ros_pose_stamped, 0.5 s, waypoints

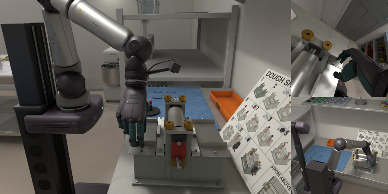R 386 -311 131, 4 23 -97, -13 -97 -23, 41, tips 15 21 124, 24 79 126, 6 73 125, -10 40 66, -21 39 60. Base. Camera 450 -843 439, -9 94 -34, 100 8 -2
pose: {position: {x: 0.3862, y: -0.3107, z: 0.1310}, orientation: {x: -0.991, y: 0.065, z: -0.011, w: 0.115}}
gripper: {position: 0.0406}
thumb: {thumb_x: 0.0148, thumb_y: 0.0205, thumb_z: 0.1245}
index: {index_x: 0.0238, index_y: 0.0790, index_z: 0.1255}
middle: {middle_x: 0.0062, middle_y: 0.0732, middle_z: 0.1254}
ring: {ring_x: -0.0097, ring_y: 0.0402, ring_z: 0.0660}
little: {little_x: -0.0214, little_y: 0.0388, little_z: 0.0596}
base: {forward: 0.0000, left: 0.0000, turn_left: 0.000}

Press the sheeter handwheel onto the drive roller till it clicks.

pose: {position: {x: 0.3846, y: -0.2684, z: 0.1658}, orientation: {x: -0.983, y: -0.127, z: 0.018, w: 0.132}}
gripper: {position: 0.0404}
thumb: {thumb_x: 0.0149, thumb_y: 0.0194, thumb_z: 0.1244}
index: {index_x: 0.0237, index_y: 0.0741, index_z: 0.1255}
middle: {middle_x: 0.0062, middle_y: 0.0740, middle_z: 0.1254}
ring: {ring_x: -0.0098, ring_y: 0.0403, ring_z: 0.0652}
little: {little_x: -0.0212, little_y: 0.0388, little_z: 0.0597}
base: {forward: 0.0000, left: -0.0001, turn_left: 0.000}
